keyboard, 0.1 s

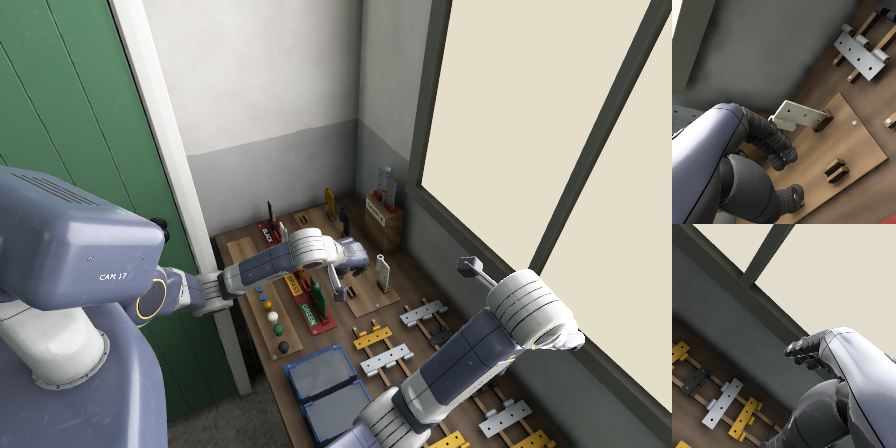R 302 579 355, 0 100 0, 83 0 55, 96, tips 15 -12 123, 21 106 124, 4 106 125, -13 107 122, -28 104 102. L 30 757 677, -12 93 34, -89 5 -44, 21, tips 15 -29 124, 23 -65 126, 6 -64 125, -10 -40 66, -21 -39 59. Base. Camera 1749, 0 66 75, 100 0 0

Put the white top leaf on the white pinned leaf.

L> d19 f1 w12 x1
